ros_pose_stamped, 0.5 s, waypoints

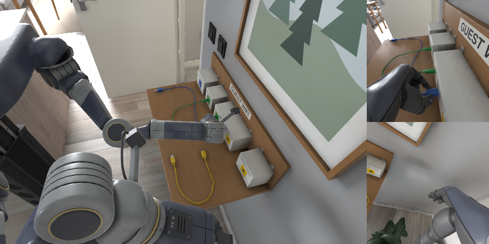R 545 -258 348, 0 0 -100, 100 0 0, 96, tips 15 -12 123, 21 106 124, 4 106 125, -13 107 122, -28 104 102. L 645 230 47, 44 26 -86, 56 -83 4, 1, tips 12 -38 122, 16 -61 125, 7 -45 63, -10 -43 56, -22 -42 51. Base. Camera 543 -344 766, -5 64 -77, 100 8 0
right_pose: {position: {x: 0.5446, y: -0.2581, z: 0.3478}, orientation: {x: -0.707, y: -0.707, z: -0.001, w: 0.002}}
right_gripper: {position: 0.0960}
right_thumb: {thumb_x: 0.0149, thumb_y: -0.0120, thumb_z: 0.1231}
right_index: {index_x: 0.0211, index_y: 0.1056, index_z: 0.1242}
right_middle: {middle_x: 0.0039, middle_y: 0.1063, middle_z: 0.1253}
right_ring: {ring_x: -0.0125, ring_y: 0.1067, ring_z: 0.1216}
right_little: {little_x: -0.0281, little_y: 0.1044, little_z: 0.1022}
left_pose: {position: {x: 0.6451, y: 0.2303, z: 0.0474}, orientation: {x: -0.921, y: -0.285, z: -0.258, w: 0.060}}
left_gripper: {position: 0.0008}
left_thumb: {thumb_x: 0.0118, thumb_y: -0.0376, thumb_z: 0.1223}
left_index: {index_x: 0.0157, index_y: -0.0614, index_z: 0.1251}
left_middle: {middle_x: 0.0065, middle_y: -0.0453, middle_z: 0.0631}
left_ring: {ring_x: -0.0102, ring_y: -0.0426, ring_z: 0.0559}
left_little: {little_x: -0.0219, little_y: -0.0419, little_z: 0.0512}
base: {forward: 0.0000, left: 0.0000, turn_left: 0.000}

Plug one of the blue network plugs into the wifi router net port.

right_pose: {position: {x: 0.5469, y: -0.2571, z: 0.3468}, orientation: {x: -0.707, y: -0.707, z: 0.000, w: 0.002}}
left_pose: {position: {x: 0.6556, y: 0.2306, z: 0.0461}, orientation: {x: -0.921, y: -0.282, z: -0.262, w: 0.059}}
left_gripper: {position: 0.0000}
left_thumb: {thumb_x: 0.0188, thumb_y: -0.0663, thumb_z: 0.1094}
left_index: {index_x: 0.0217, index_y: -0.0292, index_z: 0.1091}
left_middle: {middle_x: 0.0065, middle_y: -0.0450, middle_z: 0.0626}
left_ring: {ring_x: -0.0103, ring_y: -0.0428, ring_z: 0.0555}
left_little: {little_x: -0.0212, little_y: -0.0411, little_z: 0.0521}
base: {forward: 0.0002, left: 0.0001, turn_left: 0.000}
